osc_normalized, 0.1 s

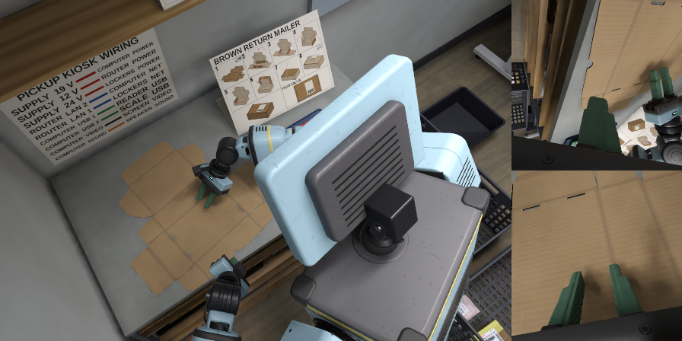R 596 -37 833, 15 63 -76, 97 -24 -1, 30. L 375 101 918, 35 -55 -76, 82 -21 53, 0. Base. Camera 67 326 2134, 30 -37 -88, -84 -53 -6

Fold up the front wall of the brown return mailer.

[0.003, 0.018, -0.042, 0.000, 0.000, 0.000, 0.45, -0.045, 0.010, -0.103, 0.000, 0.000, 0.000, 0.99, 0.000, 0.000, 0.000]
